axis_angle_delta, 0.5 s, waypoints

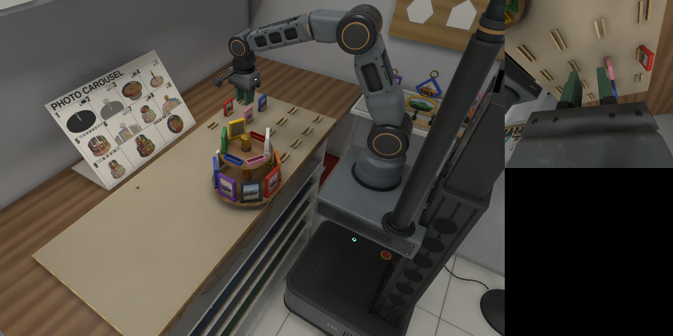R 527 72 165, 0 1 -100, 99 -15 -1, 27. Base. Camera -45 863 770, 41 -60 -69, -83 -56 -1

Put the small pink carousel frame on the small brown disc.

position: 4.1 -7.4 -6.9; rotation: -0.02 -0.04 1.00 9.3
base: 0.0 0.0 0.0
